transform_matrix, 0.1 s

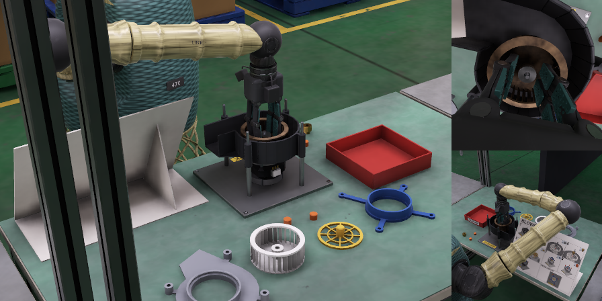R 623 -46 144, 0 -1 -100, 22 97 -1, 39. Base. Camera 1816 -1129 987, -68 55 -49, 65 76 -4
matrix: -0.975 0.223 -0.002 0.623 0.223 0.975 -0.007 -0.046 0.000 -0.008 -1.000 0.144; gripper: 0.039
base: 0.000 0.000 0.000

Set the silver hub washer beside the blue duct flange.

matrix: -0.974 0.227 -0.002 0.623 0.227 0.974 -0.007 -0.046 0.000 -0.008 -1.000 0.144; gripper: 0.019
